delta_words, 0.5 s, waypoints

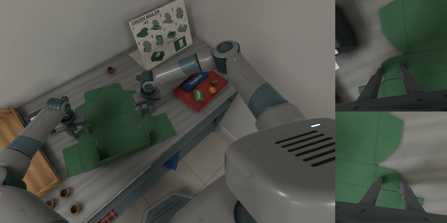R -51 946 570, -7 100 -3, 91 8 42, 52. L -359 946 429, 6 100 3, 91 -7 42, 52. Base. Camera 961, 6 85 52, 100 -7 0

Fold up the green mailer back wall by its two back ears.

R left 6 up 19 near 3 ccw 1 close 1 L right 7 up 19 away 3 tipright 1 close 2 B500500500
